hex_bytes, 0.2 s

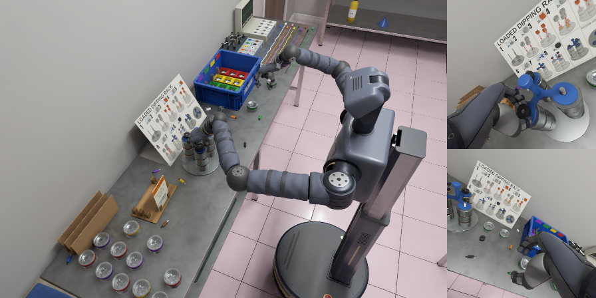R 164 992 1321, -4 100 -8, -86 0 50, 42, tips 15 18 125, 24 75 126, 6 75 125, -10 40 66, -22 39 60. L -154 1123 1051, 0 100 -1, 97 0 -25, 24, tips 19 -27 124, 25 -67 126, 5 -66 125, -10 -41 58, -21 -40 52. Base. Camera 1305, -3 74 67, 100 4 0

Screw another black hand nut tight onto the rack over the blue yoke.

8008008008008008008FD8008008008008008008008008008008008008008008008008008007FF7FE824E797F47FF7FF8008008008008008007F47F77F77FB7F17F4800800800
